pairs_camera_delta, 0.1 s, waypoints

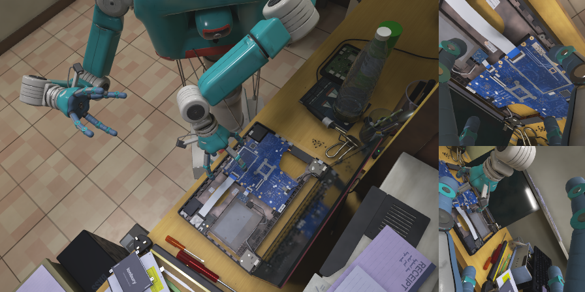R -280 -81 768, 94 30 -18, -35 71 -61, 126, tips 0 -73 123, 72 0 123, 0 72 123, -72 0 123. L 21 37 856, 38 63 68, -67 -31 67, 106, tips 0 55 125, 64 0 124, 0 -64 124, -64 0 124. Camera 870, -10 -46 -88

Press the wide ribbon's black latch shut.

R: position x=+0 y=+0 z=+0 | L: position x=-9 y=-17 z=-20 rotation rx=-1.7 ry=+1.6 rz=-1.1 grip=+20 thumb thumb_x=+0 thumb_y=+17 thumb_z=-1 index index_x=+9 index_y=+0 index_z=-1 middle middle_x=+0 middle_y=-8 middle_z=-1 ring ring_x=-9 ring_y=+0 ring_z=-1
